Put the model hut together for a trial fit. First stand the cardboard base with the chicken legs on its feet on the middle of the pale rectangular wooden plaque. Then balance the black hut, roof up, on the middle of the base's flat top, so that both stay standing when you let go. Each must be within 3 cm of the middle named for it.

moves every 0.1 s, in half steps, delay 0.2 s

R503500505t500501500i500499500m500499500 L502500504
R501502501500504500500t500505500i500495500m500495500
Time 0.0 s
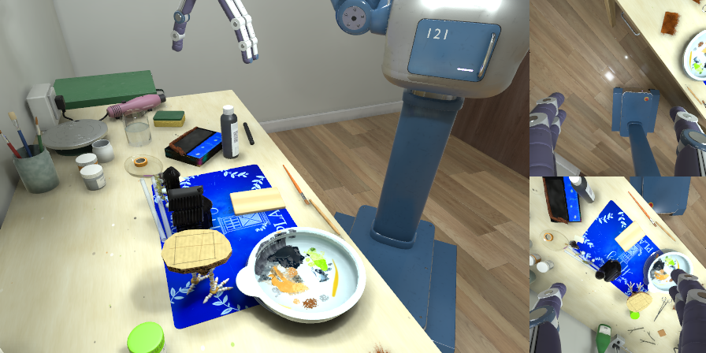C534 R478537411500600500591500459126t500425646i512574647m488574647e518465486 L614538341500600500409500542126t500575645i512426647m488426647e649460418

R501510490499508501500
R503524470496514504500t500504500i500496500m500496500
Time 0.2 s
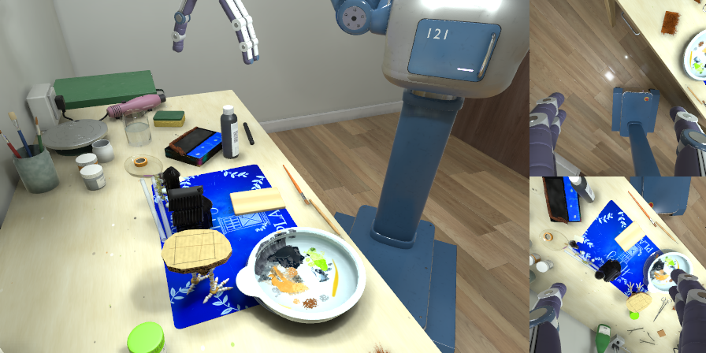C534 R478537411500600500591500459126t500426646i512573647m488573647e518465486 L614538341500600500409500542126t500575645i512426647m488426647e649460418

R506540449493522507500t500504500i500496500m500496500
R506552433492530509500
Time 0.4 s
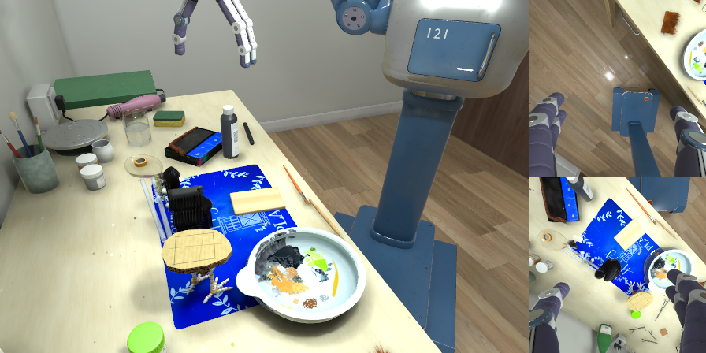C534 R478539409499600499590500456122t500430646i512569647m488569647e518465485 L614538341500600500409500542126t500575645i512426647m488426647e649460418

R507560423491534510500t500502501
R507564417491536510500t500512503i500490502m500490502
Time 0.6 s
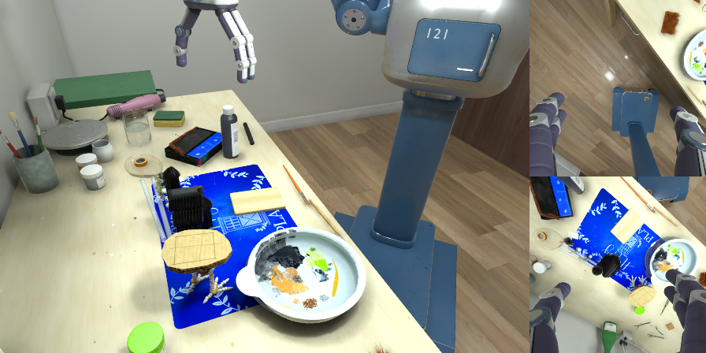C534 R478544402496600497585502448118t500432646i512567647m488567647e519465480 L613538341500600500409500542126t500575645i512426647m488426647e649460417

R508564416491536510500t500504501i500497501m500497501
R510566417489536512500t500512502i500491502m500491502
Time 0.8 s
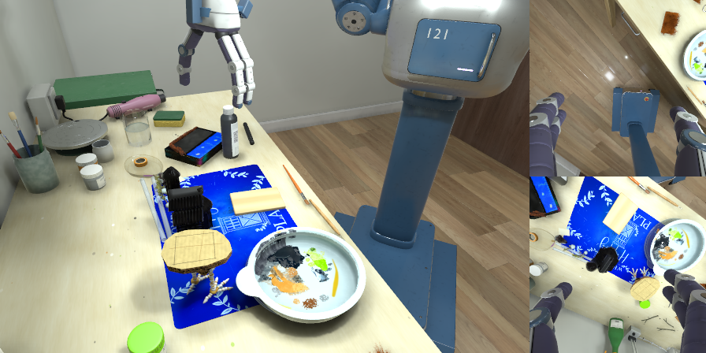C534 R479551393492600495578504437115t500433646i512565647m488565647e521467471 L614538341500600500409500542126t500575645i512426647m488426647e649460417

R510564417489536512500t500498499i500500499m500500499
R510564417489536512500t500494497i500505498m500505498
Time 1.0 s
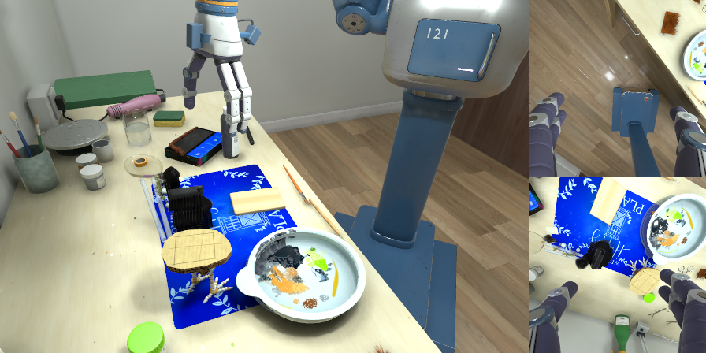C534 R479558384487599494569505428105t500439648i512561648m488561648e524470462 L613538341500600500409500542126t500575645i512426647m488426647e649460418

R510564417489536512500t500492497
R507566423489534512500t500495498
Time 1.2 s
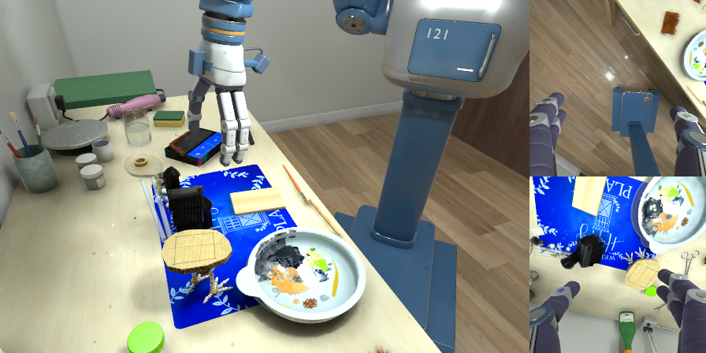C534 R480565375482598493558505419101t500441648i512558648m488558648e527474452 L614538341500600500409500542126t500575645i512426647m488426647e649460418

R502570432488534511500
R496574445489534509500
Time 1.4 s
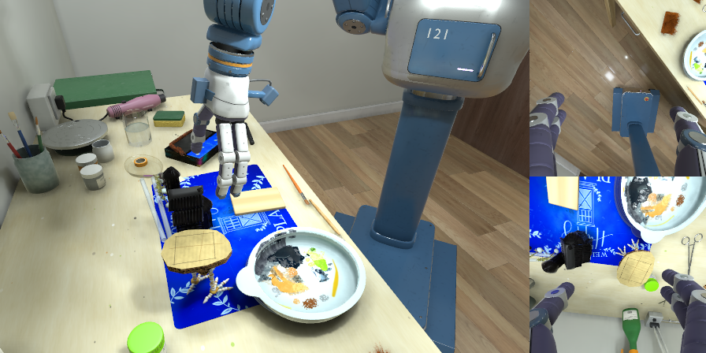C534 R481572365477597493547505412112t500435646i512564647m488564647e529481443 L614538341500600500409500542126t500575645i512426647m488426647e649460418

R488572465491532510500
R488560484492526509500
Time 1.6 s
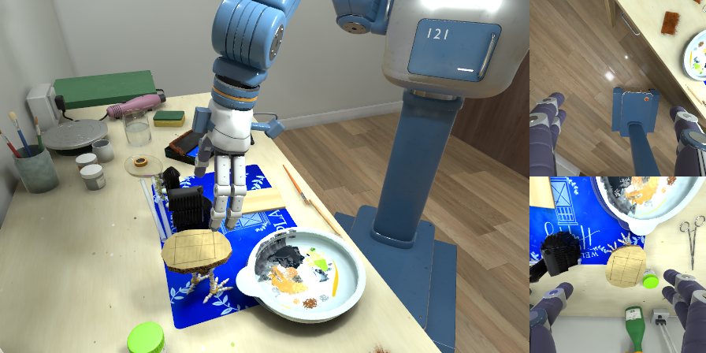C534 R480580358473596493536503407114t500434645i512565647m488565647e530489436 L614538341500600500409500542126t500575645i512426647m488426647e649460418

R490544496495518506500
R496522504496508504500
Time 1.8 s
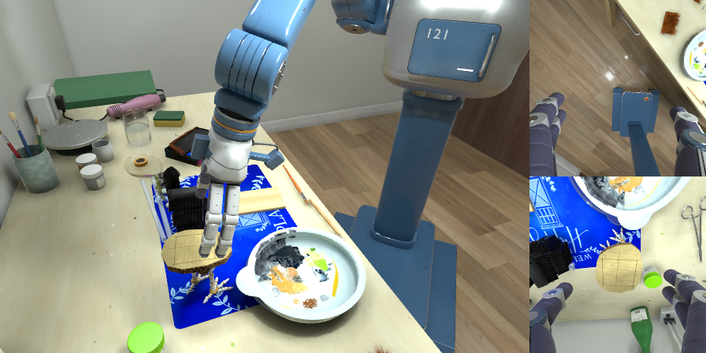C534 R479587354469595494525502403114t500434645i512565647m488565647e530497431 L613538341500600500409500542126t500575645i512426647m488426647e649460418

hold
R503498508499500501500
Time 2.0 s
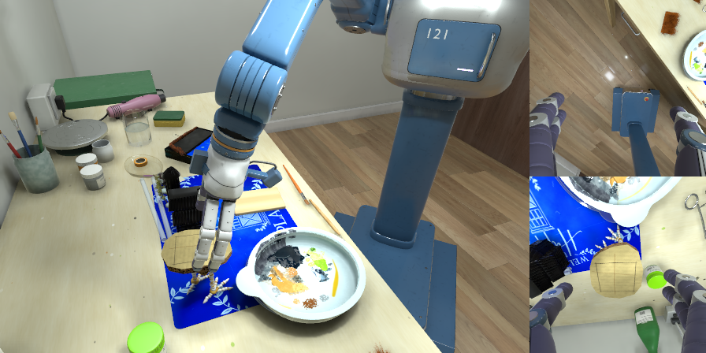C534 R477591353467594495520501402114t500434645i512565647m488565647e530501429 L613538341500600500409500542126t500575645i512426647m488426647e649460418

hold
hold
